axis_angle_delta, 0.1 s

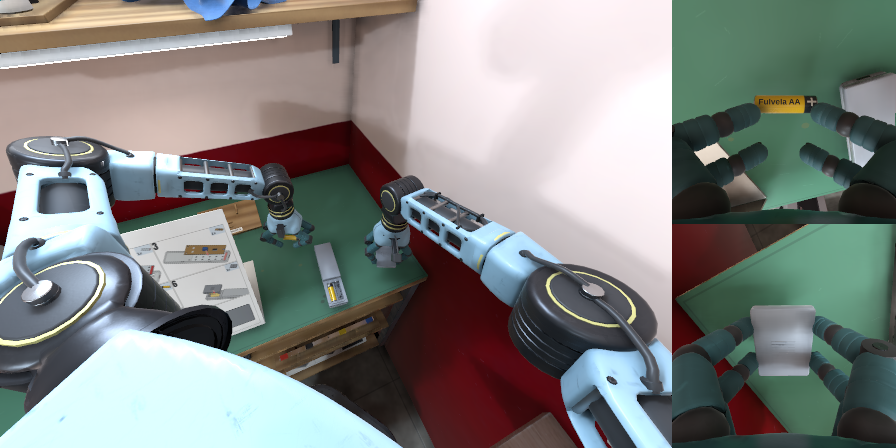R 493 115 61, 0 0 -100, -49 87 0, 43, tips 18 -30 130, 19 29 130, -19 29 131, -19 -30 130. L 394 362 53, 1 0 -100, 47 -88 0, 35, tips 19 27 111, 19 -24 109, -19 -21 108, -19 21 108. Base. Head 31 50. Camera 119 43 626, 54 33 -77, 52 -85 0

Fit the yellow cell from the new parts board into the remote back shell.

right position: 0.0 0.0 0.0; gripper: 2.8; thumb: 0.0 2.8 -0.9; index: -0.1 -4.4 -2.4; middle: -0.1 -4.3 -2.2; ring: -0.1 4.4 -2.5
left position: -1.3 -3.7 0.0; rotation: -0.02 0.03 -1.00 16.0; gripper: 2.0; thumb: 0.0 -0.3 -0.1; index: 0.0 0.4 -0.2; middle: 0.0 0.0 0.0; ring: 0.0 0.0 0.0
